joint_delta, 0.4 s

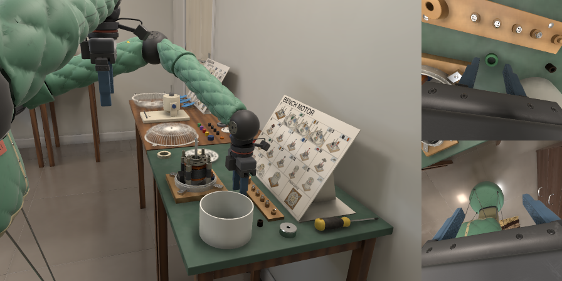R joints 127 54 -86 132 -51 100 -98, 453 -183 369, 0 0 -100, 0 -100 0, 110. L joints 109 13 -118 88 111 -69 71, 807 -92 42, 0 0 -100, 8 -100 0, 45. Torso joints 515. Camera 511 -948 540, 21 91 -35, 98 -22 3

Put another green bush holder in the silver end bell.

R499500500499499500499500 L488499496502487511506500
